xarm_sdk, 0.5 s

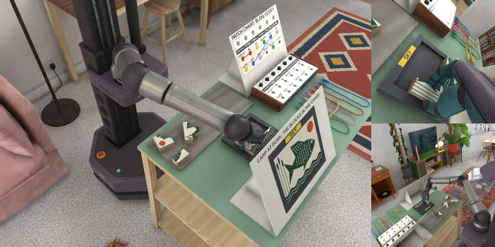R 653 58 787, 1 1 -100, 4 100 1, 25, tips 16 27 124, 25 66 126, 6 67 126, -10 43 56, -22 42 51. Base. Camera 955 -614 1725, -43 48 -76, 74 68 1
arm.set_servo_cartesian([653.1, 58.3, 787.4, 179.3, 0.4, 177.6])
arm.set_gripper_position(219)
arm.move_thumb(15.7, 26.6, 124.5)
arm.move_index(24.5, 65.8, 125.9)
arm.move_middle(5.9, 66.8, 125.9)
arm.move_ring(-10.4, 42.6, 55.6)
arm.move_little(-22.0, 41.5, 50.6)
base.move(0.0, 0.0, 0.0)

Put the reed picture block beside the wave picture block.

arm.set_servo_cartesian([654.1, 57.8, 786.0, 179.4, 0.5, 177.5])
arm.set_gripper_position(342)
arm.move_thumb(15.3, 19.7, 123.8)
arm.move_index(24.2, 74.3, 125.1)
arm.move_middle(5.9, 73.5, 125.2)
arm.move_ring(-10.4, 41.6, 58.6)
arm.move_little(-22.0, 40.5, 52.6)
base.move(-0.1, 0.0, 0.0)
